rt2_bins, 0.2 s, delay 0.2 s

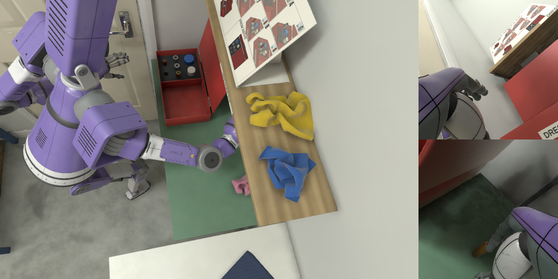R 606 -273 82, 8 -4 -100, 42 91 0, 22, tips 15 21 124, 15 73 126, 6 43 74, -10 40 66. L 286 200 101, 90 -22 -38, -36 9 -93, 96, tips 15 12 123, 21 -106 124, 4 -106 125, -13 -107 122. Base. Camera 43 -540 1113, 30 21 -93, 76 -64 11

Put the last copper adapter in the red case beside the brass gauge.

0 133 136 128 127 128 130 196 128 128 128 128 128 128 128 128 128 128 128 128 128 128 128 128 128 128 0 128 128 128 128 128 128 128 128 128 128 128 128 128 128 128
